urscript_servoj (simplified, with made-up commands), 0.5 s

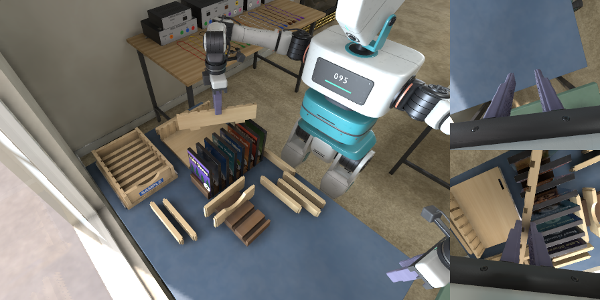R joints 102 54 -80 100 -80 107 -101, 448 -282 1060, 1 0 -100, 51 86 1, 13. L joints 104 65 -94 78 -79 99 -89, 478 437 1008, -3 -13 -99, -98 22 0, 38. Torso joints 355. Base. Camera 917 279 1693, -43 -48 -77, -74 68 -1
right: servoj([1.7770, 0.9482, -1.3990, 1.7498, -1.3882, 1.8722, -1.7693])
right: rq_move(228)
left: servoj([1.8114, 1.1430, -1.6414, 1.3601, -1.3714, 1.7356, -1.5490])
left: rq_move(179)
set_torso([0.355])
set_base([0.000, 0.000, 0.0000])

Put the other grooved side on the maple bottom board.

right: servoj([1.7476, 1.0340, -1.3684, 1.7881, -1.3981, 1.8924, -2.1876])
right: rq_move(255)
left: servoj([1.8116, 1.1432, -1.6415, 1.3610, -1.3721, 1.7356, -1.5484])
set_base([0.000, 0.000, 0.0004])
